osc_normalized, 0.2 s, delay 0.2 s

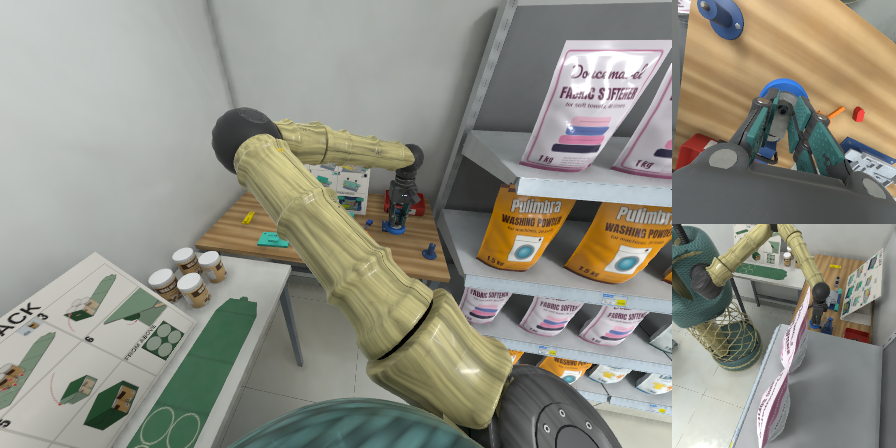R 583 -576 105, -1 0 -100, 50 87 -1, 23. Base. Head -30 38. Camera 125 -45 601, 68 -40 -62, -51 -86 0

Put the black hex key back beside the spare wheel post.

[0.041, -0.040, 0.039, -0.001, -0.001, 0.246, 0.52, 0.000, 0.000, 0.000, 0.000, 0.000]
